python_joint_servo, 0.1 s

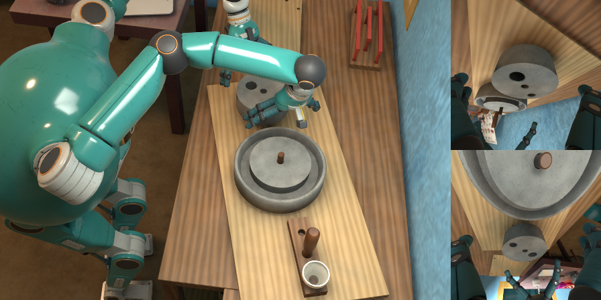R joints 154 -17 137 73 81 97 -29, 553 -4 958, -13 27 -95, -97 -22 7, 126, tips 0 -92 134, 12 92 135, -12 91 135. L joints 102 89 -68 119 -76 59 83, 501 184 927, 23 -43 -88, 87 49 -1, 126, tips 0 92 135, 12 -93 135, -12 -93 135. Torso joints 384. Base. Camera 361 -799 1960, 3 57 -82, 100 -7 -1
right.servo_j([2.682, -0.288, 2.385, 1.274, 1.415, 1.689, -0.512])
right.gripper.move(0.126)
right.move_thumb(0.000, -0.092, 0.134)
right.move_index(0.012, 0.092, 0.135)
right.move_middle(-0.012, 0.091, 0.135)
left.servo_j([1.780, 1.550, -1.179, 2.070, -1.323, 1.036, 1.442])
left.gripper.move(0.126)
left.move_thumb(0.000, 0.092, 0.135)
left.move_index(0.012, -0.093, 0.135)
left.move_middle(-0.012, -0.093, 0.135)
torso.move(0.384)
base.move(0.000, 0.000, 0.000)

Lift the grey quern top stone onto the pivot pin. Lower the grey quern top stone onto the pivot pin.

right.servo_j([2.628, -0.252, 2.438, 1.136, 1.525, 1.719, -0.557])
right.move_thumb(0.000, -0.089, 0.136)
right.move_index(0.012, 0.090, 0.136)
right.move_middle(-0.012, 0.090, 0.137)
left.servo_j([1.784, 1.554, -1.178, 2.081, -1.335, 1.039, 1.453])
left.move_thumb(0.000, 0.088, 0.137)
left.move_index(0.012, -0.090, 0.136)
left.move_middle(-0.012, -0.090, 0.136)
